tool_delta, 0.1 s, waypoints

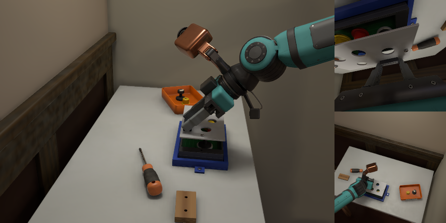R 61 380 777, -69 72 8, -11 0 -99, 46. Camera 470, 1 42 91, 100 -3 0

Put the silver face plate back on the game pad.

R504500504501500501490
